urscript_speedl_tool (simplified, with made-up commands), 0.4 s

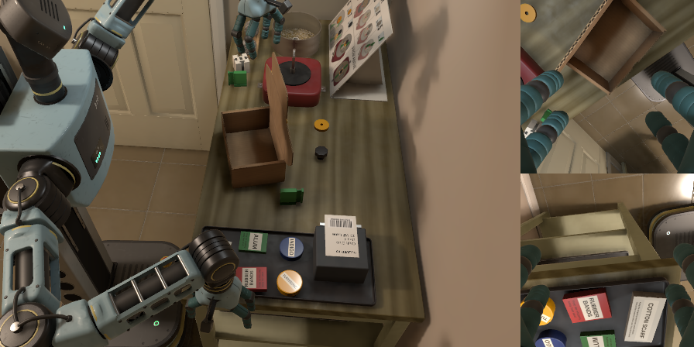R -74 921 388, 0 100 0, -98 0 19, 99, tips 19 -58 131, 19 58 131, -19 58 131, -19 -58 131. L 1 667 930, 4 99 -9, -66 -4 -75, 65, tips 19 41 131, 19 -41 131, -19 -41 131, -19 41 131. Base. Camera 1040, 0 78 63, 100 0 0

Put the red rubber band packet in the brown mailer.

right: speedl(in_tool([-0.002, 0.002, -0.001, 0.00, 0.00, 0.00]), a=5)
right: rq_move(28)
right: set_thumb([0.000, 0.000, 0.000])
right: set_index([0.000, 0.000, 0.000])
right: set_middle([0.000, 0.000, 0.000])
right: set_ring([0.000, 0.000, 0.000])
left: speedl(in_tool([-0.003, -0.001, 0.000, 0.00, 0.00, 0.00]), a=5)
left: rq_move(105)
left: set_thumb([0.000, 0.000, 0.000])
left: set_index([0.000, 0.000, 0.000])
left: set_middle([0.000, 0.000, 0.000])
left: set_ring([0.000, 0.000, 0.000])
set_base([-0.031, 0.078, 0.426])
